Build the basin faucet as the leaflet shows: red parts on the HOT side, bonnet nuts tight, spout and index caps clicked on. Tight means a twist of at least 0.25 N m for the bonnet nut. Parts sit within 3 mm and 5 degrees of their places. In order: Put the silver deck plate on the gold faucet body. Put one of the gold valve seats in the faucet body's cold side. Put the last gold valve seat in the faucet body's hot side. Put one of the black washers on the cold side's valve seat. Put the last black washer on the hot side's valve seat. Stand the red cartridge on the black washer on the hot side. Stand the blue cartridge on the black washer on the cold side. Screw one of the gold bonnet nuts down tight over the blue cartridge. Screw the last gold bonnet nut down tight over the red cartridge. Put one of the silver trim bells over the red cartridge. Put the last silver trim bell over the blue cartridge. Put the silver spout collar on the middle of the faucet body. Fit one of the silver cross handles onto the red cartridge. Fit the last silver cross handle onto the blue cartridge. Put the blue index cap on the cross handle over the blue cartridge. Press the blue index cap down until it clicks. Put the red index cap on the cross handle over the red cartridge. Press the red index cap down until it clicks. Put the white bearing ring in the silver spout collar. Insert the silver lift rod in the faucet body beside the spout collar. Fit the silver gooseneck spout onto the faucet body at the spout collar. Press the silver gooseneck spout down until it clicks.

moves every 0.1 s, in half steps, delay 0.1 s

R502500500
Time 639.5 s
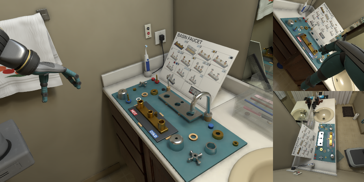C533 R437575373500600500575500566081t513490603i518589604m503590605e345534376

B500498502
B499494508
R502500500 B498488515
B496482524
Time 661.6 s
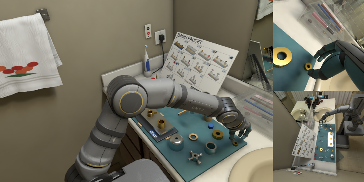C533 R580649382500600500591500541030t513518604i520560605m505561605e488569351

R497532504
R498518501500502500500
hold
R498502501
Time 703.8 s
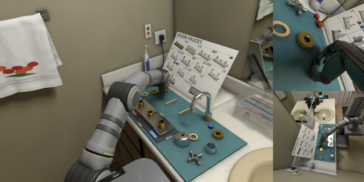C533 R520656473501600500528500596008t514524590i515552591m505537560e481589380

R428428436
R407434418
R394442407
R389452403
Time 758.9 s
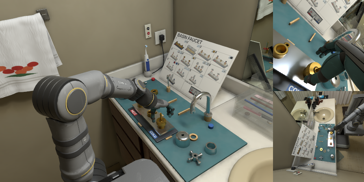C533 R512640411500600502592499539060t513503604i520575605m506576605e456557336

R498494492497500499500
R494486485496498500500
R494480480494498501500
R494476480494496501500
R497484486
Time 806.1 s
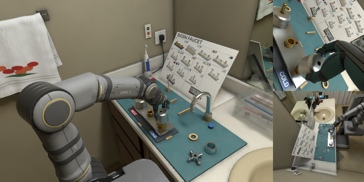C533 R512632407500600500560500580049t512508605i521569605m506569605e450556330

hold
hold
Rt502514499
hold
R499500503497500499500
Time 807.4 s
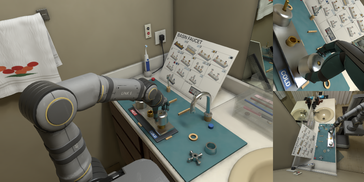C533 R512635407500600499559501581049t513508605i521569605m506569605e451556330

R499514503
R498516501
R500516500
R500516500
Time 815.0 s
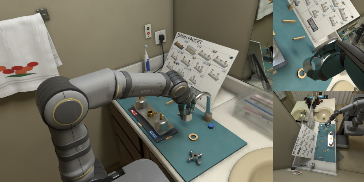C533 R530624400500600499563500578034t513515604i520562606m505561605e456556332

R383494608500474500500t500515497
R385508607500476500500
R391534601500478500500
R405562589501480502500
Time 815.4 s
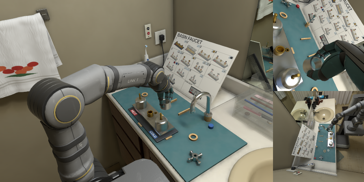C533 R515622414501600499553500585034t513515604i520562606m505561605e455556332

R426582569501482502500
R451588544501486502500
R472574524
R486546512500494500500
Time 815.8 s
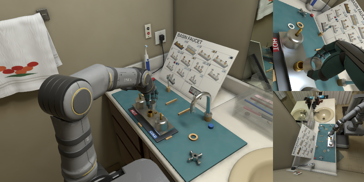C533 R503633426500600499544501590034t513515604i520562606m505561606e459557337

hold
hold
hold
hold
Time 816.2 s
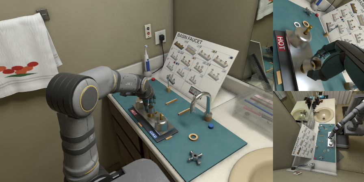C533 R501639427500600499542501591034t513515604i520562606m505561606e461557339

R500500500
R500500500504500503500
R500502500505500504500
R500504500
R500506500
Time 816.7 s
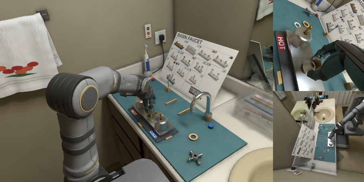C533 R501639427499600500542500591034t513515604i520562606m505561606e461557339

R500510500
R500514500
R500516500
R498516501
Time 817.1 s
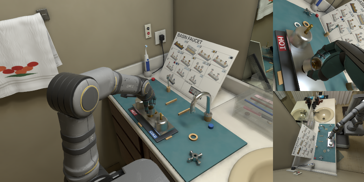C533 R501640427498600501542500591034t513515604i520562606m505561606e462557339

R498514501
R498514501
R501516502
R501516502
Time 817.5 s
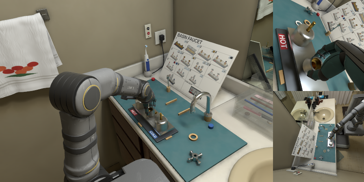C533 R501643427498600501542500591034t513515604i520562606m505561606e463557340

R501514502
hold
R498504501
hold
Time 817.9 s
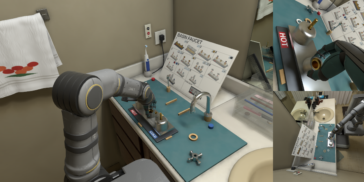C533 R501645427498600501542500591034t512515604i520562606m505561606e464558341

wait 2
Rt500508499i500496499m500496499
R500500500t500501500i500499500m500499500
Rt500499500i500501500m500501500
Rt500499500i500502500m500502500
Rt500498500i500502500m500502500
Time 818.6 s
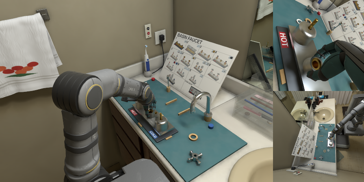C533 R501645427498600501542500591040t512512605i520564606m505564606e464558341

Rt500498500i500503500m500503500
Rt500496500i500503500m500503500
Rt500499500i500504500m500503500
R501498502i500502500
R499488503
R499476503
R498466501
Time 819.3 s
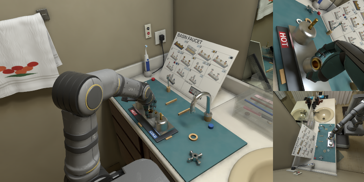C533 R501645427498600501542500591045t512511605i520568606m505567606e463558341

R498464501
R500472500
hold
hold
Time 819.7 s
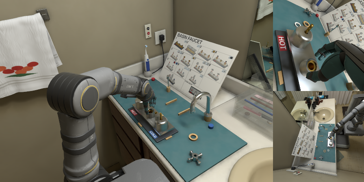C533 R501640427498600501542499591045t512511605i520568606m505567606e462557339

hold
hold
hold
Rt500498500i499503500m500496498
Rt500492501i497510501m499482489
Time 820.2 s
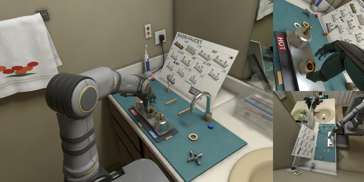C533 R501639427498600501542500591045t512511605i520568606m505567606e461557339

Rt500484500i495517499m500472473
Rt501482499i495517498m500476465
Rt501487498i496511497m501487473
Rm501496486
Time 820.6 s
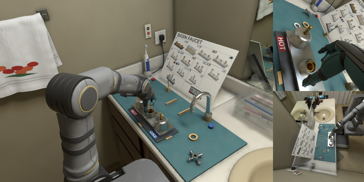C533 R501639427498600501542500591058t513492604i514587604m505537570e461557339

Rm501498494
Rm500500496
Rm500501496
hold
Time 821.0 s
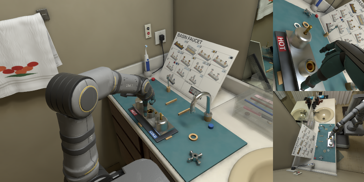C533 R501639427498600501542500591060t513490603i513589604m505536564e461557339

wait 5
R500472509t500503501i500491502
R498446522504498498500t500508501i500485502
R494424553507496496500t500511501i500483501
R490422584510492497500t499512500i499487500
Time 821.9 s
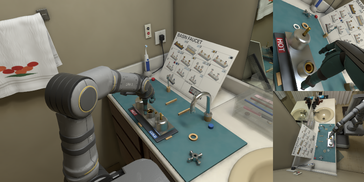C533 R501636428499600501542499591054t513493604i513581605m505537562e461557339

R487438616512490496500t499511500i499488500e545514546
R487456634515490494500t500511500i500495500
R487476645517490493500t500512500i500495500
R484488649520488494500t500502500i500497500
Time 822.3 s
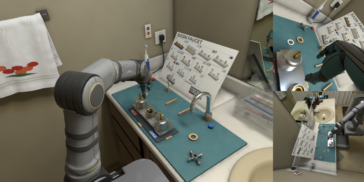C533 R499626443501600507538494592031t512507605i512565605m505537562e465558344

R483500652520488494500t501505500i501491499m500500498
R483508652519488492500t500501500i500499500m500500501
R483516652519488492500t500504500m500500501
R484524649519488492500t500504499i500498500m500500501
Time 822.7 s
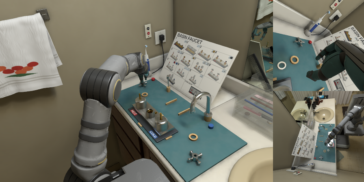C533 R497624465503599516532484593022t513514605i513560605m505537561e473565358

R485536646519488492500t500502500i500501500
R486546644519488492500
R486566632519488492500
R487582616517490493500
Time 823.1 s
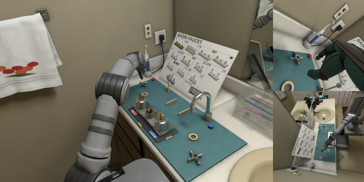C533 R495629491505596526524474593021t513516605i513562605m505537562e476584379

R490588584512492493500
R492582554509494495500
R496560527507496496500
hold
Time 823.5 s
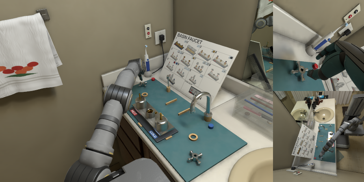C533 R494641504506595531520468593021t513516605i513562605m505537562e475596387

hold
hold
hold
hold
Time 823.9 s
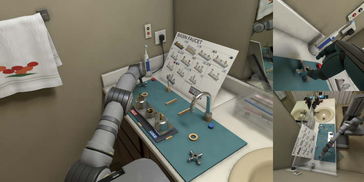C533 R493645505507594534519466592021t513516605i513562605m505537562e475599388

R500512500500498500500
R497526499500496500500
R497538499
R497540499
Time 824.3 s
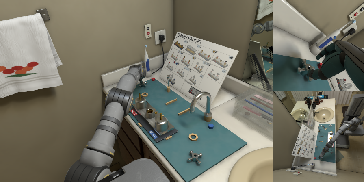C533 R493647505506594534518466592021t513516605i513562605m505537562e475599388

R500534500
R500526500
R500516500
hold
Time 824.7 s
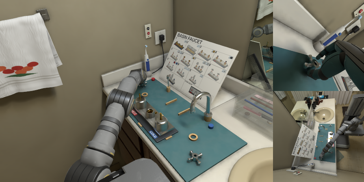C533 R493652505506594534517466592021t513516605i513562605m505537562e476601389

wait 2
Rt500503500i500498500
Rt500505500i500495500
Rt500505500
Rt500505500i500495500
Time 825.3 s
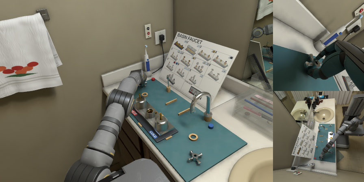C533 R493653505506594533517466592017t513519605i513560605m505537562e476602389

Rt500505500i500495500
Rt500505500i500495500
Rt500503499i500497499
Rt500507498i501492498m500500498
Rt501512496i502487496m500500497
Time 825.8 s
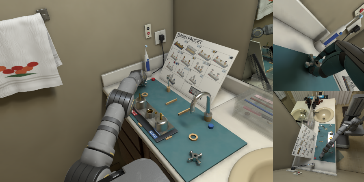C533 R493653505506594534517466592012t513523605i513557606m505537562e476602389

Rt501513496i502487496
R499496498500502500500t501514496i502487496m500500497
R498476492500510500500
R494454480500522500500m500500497
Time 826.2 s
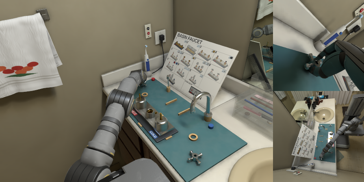C533 R493653505506594534517466592009t513524604i513555605m505537559e476602389

R492436459500540500500
R492428434500558500500
R496428416500572500500t502513496m500500498e368410464
R502430406500580500500e370430460
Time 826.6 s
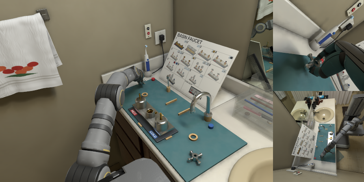C533 R492647500511594531531467589009t512524604i514554605m505537556e466591387

R503436403502584499500e385454463
R499444405502586499500t503513496m500500498e402472468
R496450407502588499500e422486476
R494456408501588497500
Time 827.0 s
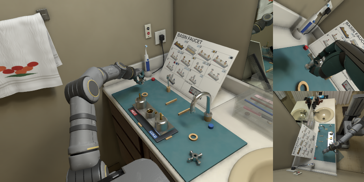C533 R492637486523594524565467569009t513524604i514555605m505537554e448582381

R492458409499588498500
R491460407499586498500
R492460404499586498500
R491460403497584499500
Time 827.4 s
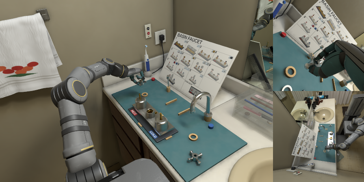C533 R492630472531594513588466533009t513524604i514555605m505537553e439581379

R492460400497582499500
R491464398498576501500
R493480411497564499500
R494498429498548501500
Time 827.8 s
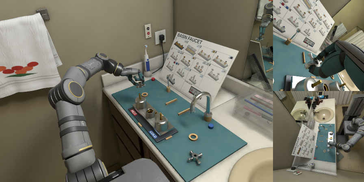C533 R491624456534594499594466493009t513524604i514555605m505537553e437582379

R496508454497530499500
hold
hold
hold
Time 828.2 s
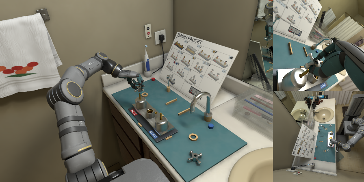C533 R490624447533594491590466474009t513524604i514555605m505537553e436582378

hold
hold
hold
R500500500506516508500
R500498500510530515500
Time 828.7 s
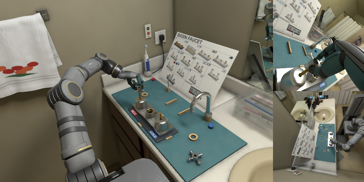C533 R490625447533594491590466473009t513524604i514555605m505537553e436582379

R501498502510532515500
hold
hold
hold
